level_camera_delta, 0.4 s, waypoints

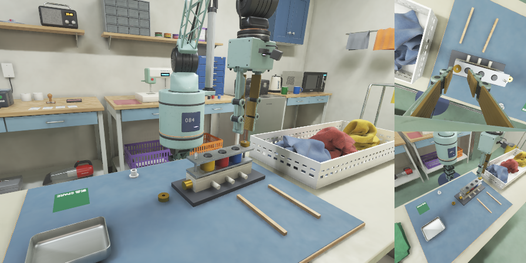R 151 164 646, -1 100 -1, -75 -1 -67, 46. Base. Camera 354, 1 29 96, 100 -3 0

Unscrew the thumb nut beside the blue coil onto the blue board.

R509511506502511499500 B500500500
